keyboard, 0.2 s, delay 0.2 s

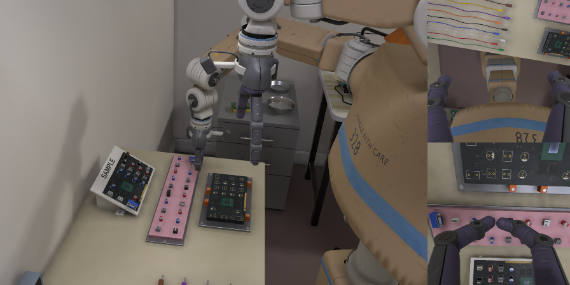R -2 760 1049, 1 100 0, -11 0 -99, 1, tips 0 -13 143, 0 5 141. L 80 378 630, 0 100 0, -11 0 99, 126, tips 0 75 146, 0 -74 147. Base. Camera 848, 3 54 84, 100 -6 0

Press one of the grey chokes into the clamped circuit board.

R> a8 f10 w5 z21
